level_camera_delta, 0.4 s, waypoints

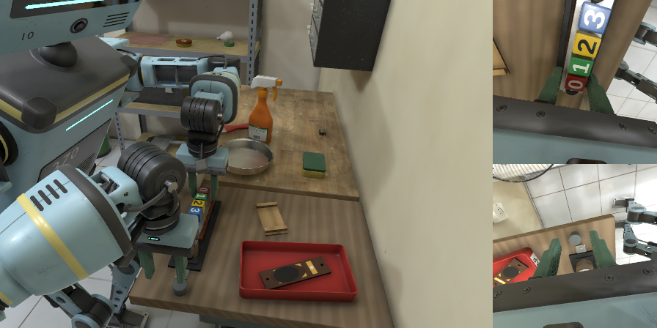R -119 463 359, -1 100 0, -99 -1 13, 44. L -83 495 620, 0 100 0, -99 0 13, 38. Base. Camera 563, 2 55 84, 100 -4 0

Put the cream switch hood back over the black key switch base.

R500500500 L498464508
